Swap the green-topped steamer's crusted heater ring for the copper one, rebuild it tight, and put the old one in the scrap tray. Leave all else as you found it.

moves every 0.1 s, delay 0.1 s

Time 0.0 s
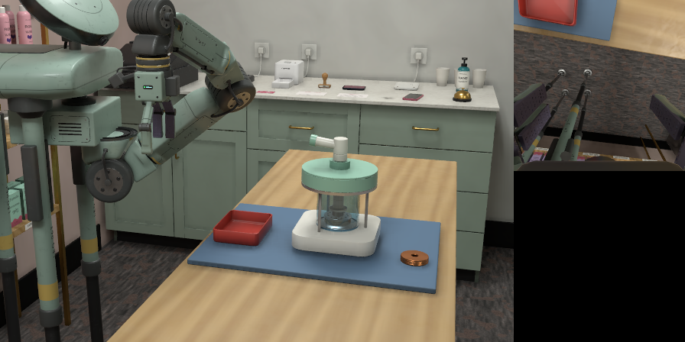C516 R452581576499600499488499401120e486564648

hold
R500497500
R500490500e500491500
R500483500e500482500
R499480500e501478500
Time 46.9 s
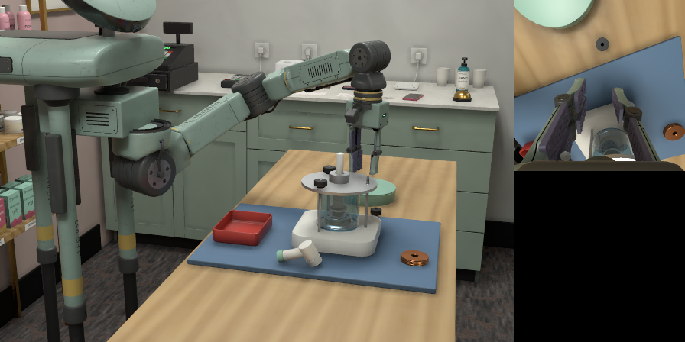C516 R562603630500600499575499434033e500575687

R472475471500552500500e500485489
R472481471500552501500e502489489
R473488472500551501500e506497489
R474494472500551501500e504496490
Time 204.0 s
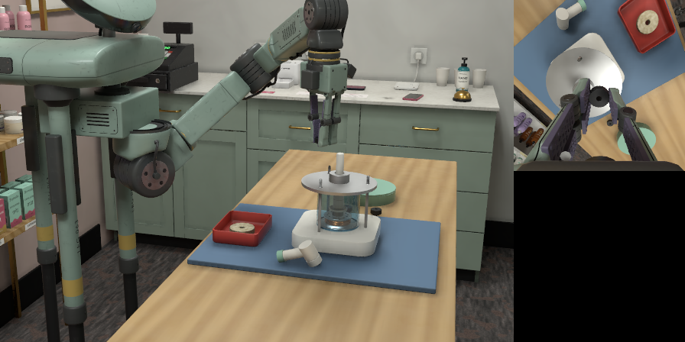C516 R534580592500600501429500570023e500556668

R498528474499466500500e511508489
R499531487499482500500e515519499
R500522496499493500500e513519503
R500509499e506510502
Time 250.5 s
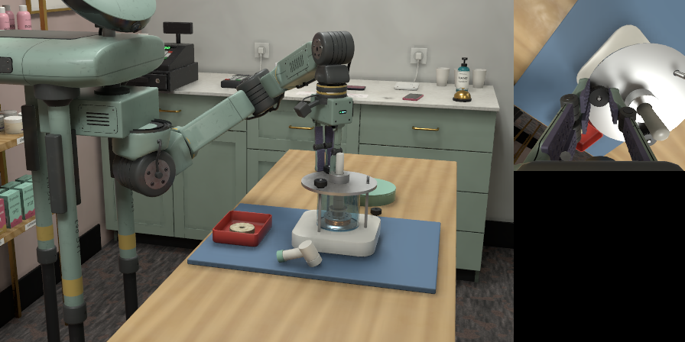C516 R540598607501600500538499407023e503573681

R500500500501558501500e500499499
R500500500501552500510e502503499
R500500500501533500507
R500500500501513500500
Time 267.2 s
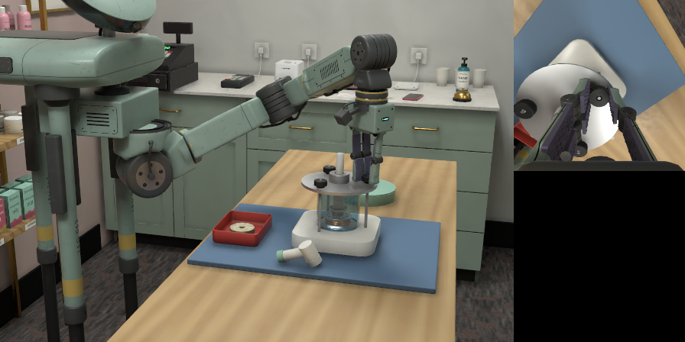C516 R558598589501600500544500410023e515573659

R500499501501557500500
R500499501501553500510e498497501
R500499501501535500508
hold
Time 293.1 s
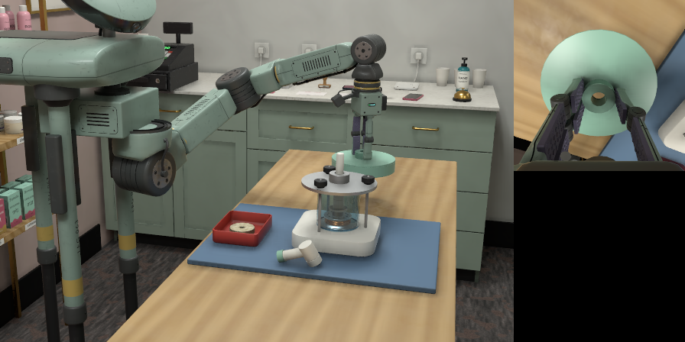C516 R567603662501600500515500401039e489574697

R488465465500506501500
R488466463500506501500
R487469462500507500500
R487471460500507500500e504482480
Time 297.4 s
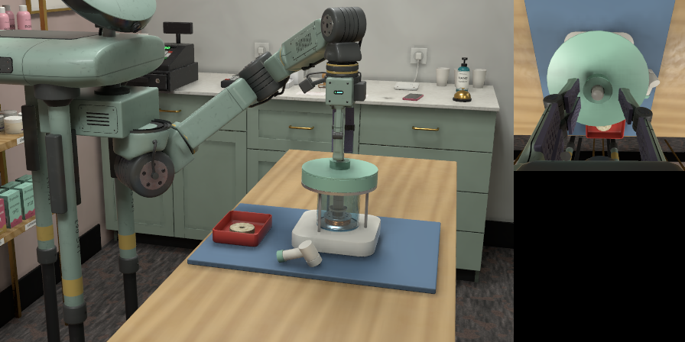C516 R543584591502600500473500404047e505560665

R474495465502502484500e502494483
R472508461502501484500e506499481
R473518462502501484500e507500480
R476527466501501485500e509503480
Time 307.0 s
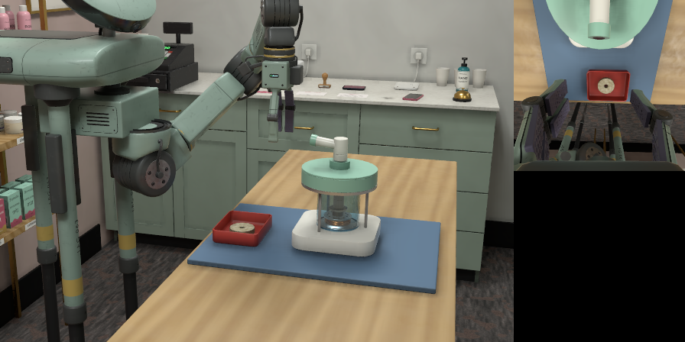C516 R512579601500600501474501403080e495559679

hold
hold
hold
hold
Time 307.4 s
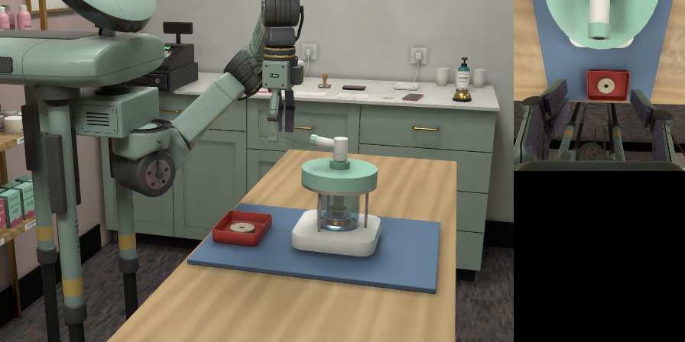C516 R512579601500600501474501403080e495559679

hold
hold
hold
hold
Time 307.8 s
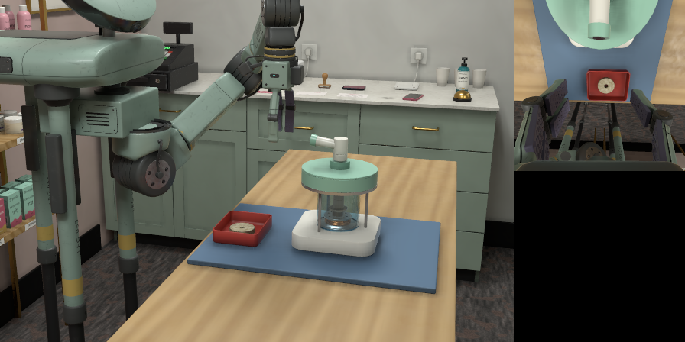C516 R512579601500600501474501403080e495559679

done
